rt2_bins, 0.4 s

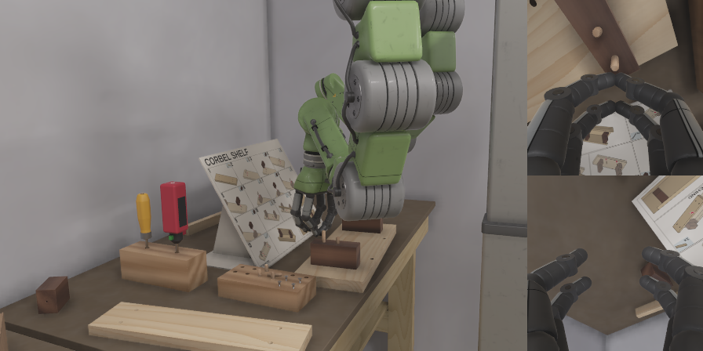R 422 -485 160, 11 -9 -99, 64 77 0, 58, tips 18 -37 147, 18 37 147, -18 37 147, -18 -37 146. L 304 -86 99, 9 -5 -99, 46 89 0, 0, tips 18 5 145, 18 -7 144, -18 -5 146, -18 7 146. Base. Camera -112 932 420, 46 -87 -17, -89 -46 -4

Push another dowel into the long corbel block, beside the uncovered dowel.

0 128 128 128 128 128 128 139 128 128 128 128 128 128 128 128 128 128 128 128 127 128 140 128 128 128 229 128 133 128 128 125 129 128 121 128 128 134 129 128 128 128
